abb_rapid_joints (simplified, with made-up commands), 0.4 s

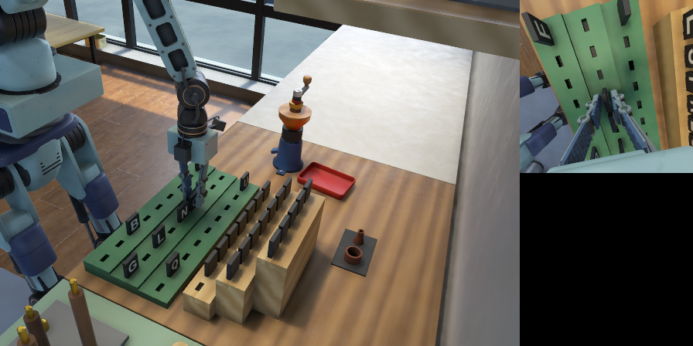R joints 7 44 18 120 -35 21 -50, 432 62 61, -1 0 -100, 100 -1 -1, 22. Torso joints 428. Base. Camera 868 -622 714, -30 76 -58, 91 42 7
MoveAbsJ [6.9,44.4,17.7,119.6,-34.9,21.3,-50.4], v10, fine, tool0;
g_MoveTo 21.8;
Set_torso [427.9];
Set_base [0.0,0.0,0.0];

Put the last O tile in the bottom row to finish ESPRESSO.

MoveAbsJ [6.7,44.4,17.6,119.6,-34.9,21.3,-50.3], v10, fine, tool0;
g_MoveTo 0.0;
